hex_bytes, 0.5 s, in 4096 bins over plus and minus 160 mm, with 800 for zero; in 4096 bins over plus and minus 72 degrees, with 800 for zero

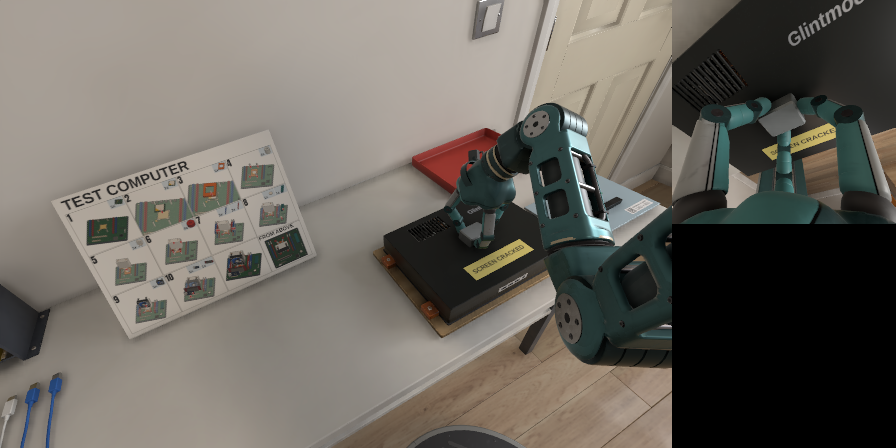R 221 484 471, 0 100 0, 83 0 -56, 36, tips 0 -26 152, 22 13 151, -23 13 151. Base. Camera 559, -9 67 74, 99 13 0

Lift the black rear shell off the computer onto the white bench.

7FC805722800800800DB780080080080780B8177F67F780C800800800
